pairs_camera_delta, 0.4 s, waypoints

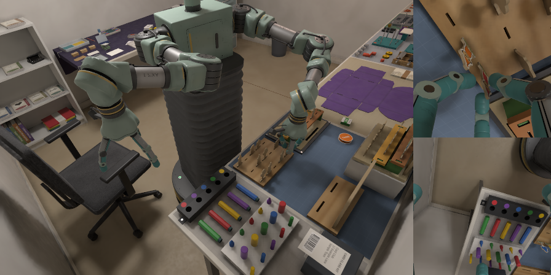R -208 46 670, 9 72 69, 84 -42 34, 142, tips 0 -82 147, 71 41 147, -71 41 147. L 331 41 964, 5 70 71, -71 -48 52, 19, tips 0 17 147, 15 -9 146, -15 -9 146. Base. Camera 781, -9 -72 -68

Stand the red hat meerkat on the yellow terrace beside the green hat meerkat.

R: position x=+0 y=+0 z=+0 rotation rx=-0.1 ry=+0.0 rz=+0.0 index index_x=+0 index_y=+0 index_z=+0 | L: position x=+0 y=+0 z=+0 grip=-14 thumb thumb_x=+0 thumb_y=-9 thumb_z=+0 index index_x=-6 index_y=+4 index_z=+0 middle middle_x=+6 middle_y=+4 middle_z=+0 | base forward=+0 left=+0 turn_left=+0.0
